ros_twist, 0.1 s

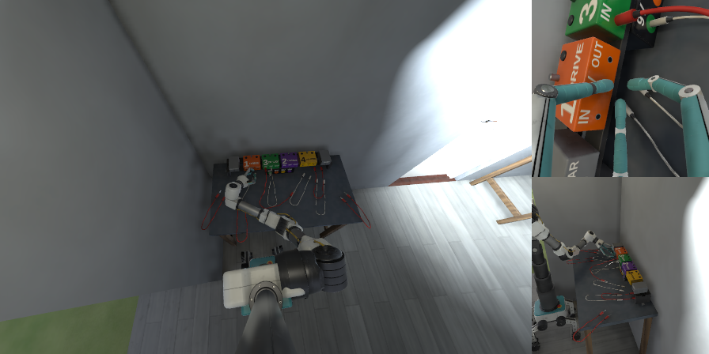R 670 -8 89, 69 -43 -59, -50 31 -81, 22, tips 0 -17 199, 15 8 199, -15 9 199. Base. Camera 41 -10 1188, 47 -7 -88, -15 -99 0

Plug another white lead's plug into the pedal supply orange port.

twist: {linear: {x: -0.003, y: -0.002, z: -0.111}, angular: {x: 0.00, y: 0.00, z: 0.00}}
gripper: {position: 0.022}
thumb: {thumb_x: 0.000, thumb_y: 0.000, thumb_z: 0.000}
index: {index_x: 0.000, index_y: 0.000, index_z: 0.000}
middle: {middle_x: 0.000, middle_y: 0.000, middle_z: 0.000}
cmd_vel: {linear: {x: -0.001, y: -0.003}, angular: {z: 0.00}}
